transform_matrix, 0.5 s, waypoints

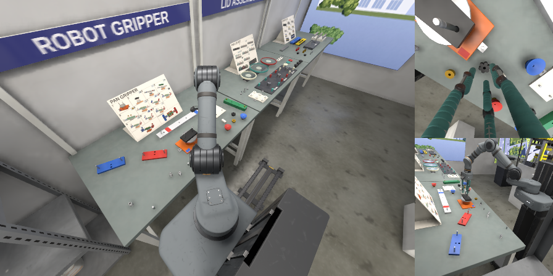R 473 -394 63, 0 0 -100, 100 -7 0, 42. Base. Camera -7 113 792, 44 -47 -77, -73 -69 0
matrix: 0.075 0.997 -0.001 0.473 0.997 -0.075 -0.002 -0.394 -0.002 -0.001 -1.000 0.063; gripper: 0.042
base: 0.000 0.000 0.000

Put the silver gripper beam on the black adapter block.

matrix: 0.102 0.995 -0.001 0.476 0.995 -0.102 -0.003 -0.394 -0.003 -0.001 -1.000 0.018
